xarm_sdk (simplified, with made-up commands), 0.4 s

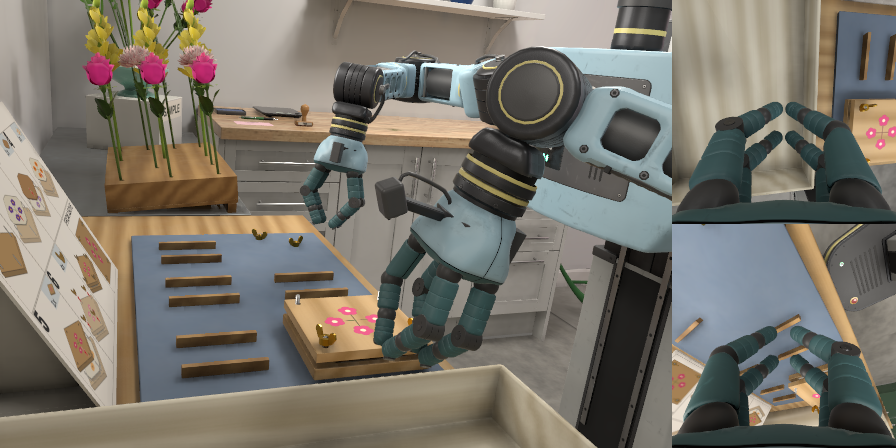R 355 -263 111, 19 12 -97, -82 57 -9, 13, tips 18 -15 131, 19 14 131, -19 15 131, -19 -14 131. L 448 222 147, 31 -13 -94, -2 -99 13, 2, tips 19 9 131, 19 -9 131, -19 -9 131, -19 9 131. Base. Camera 674 623 376, -34 -90 -28, -94 33 9
right.set_servo_cartesian([355.3, -263.3, 111.0, -174.9, 11.9, -123.6])
right.set_gripper_position(97)
right.move_thumb(18.5, -14.7, 131.0)
right.move_index(18.6, 14.3, 130.7)
right.move_middle(-18.6, 14.5, 131.3)
right.move_ring(-18.6, -14.1, 130.7)
left.set_servo_cartesian([448.4, 222.5, 146.9, 172.3, -17.8, 1.3])
left.set_gripper_position(13)
left.move_thumb(18.6, 9.0, 131.4)
left.move_index(18.6, -9.0, 131.3)
left.move_middle(-18.6, -9.2, 130.8)
left.move_ring(-18.6, 9.3, 131.2)
base.move(0.0, 0.0, 0.0)

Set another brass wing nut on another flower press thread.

right.set_servo_cartesian([362.2, -377.1, 100.1, -176.4, 16.4, -143.8])
right.set_gripper_position(101)
right.move_thumb(18.4, -15.2, 131.0)
right.move_index(18.6, 14.4, 130.6)
right.move_middle(-18.6, 15.3, 130.6)
right.move_ring(-18.6, -14.2, 130.6)
left.set_servo_cartesian([448.4, 222.7, 146.8, 172.3, -17.8, 1.3])
left.set_gripper_position(9)
left.move_thumb(18.6, 8.9, 131.4)
left.move_index(18.6, -8.6, 131.3)
left.move_middle(-18.6, -9.4, 130.9)
left.move_ring(-18.6, 9.0, 131.2)
base.move(-0.2, -0.2, 0.0)
